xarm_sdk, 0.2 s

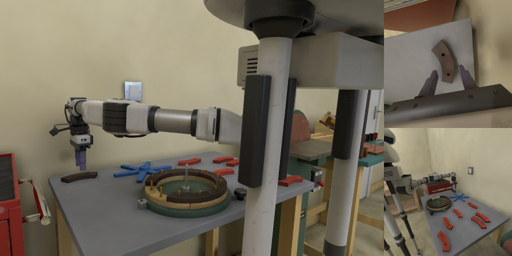R 862 278 54, 0 0 -100, 100 3 0, 50. Base. Camera -143 488 351, 80 -58 -15, -59 -81 3
arm.set_servo_cartesian([861.5, 278.1, 53.6, 180.0, -0.2, 91.5])
arm.set_gripper_position(386)
base.move(0.0, 0.0, 0.0)

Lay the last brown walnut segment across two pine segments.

arm.set_servo_cartesian([860.8, 282.1, 34.6, 180.0, -0.1, 91.2])
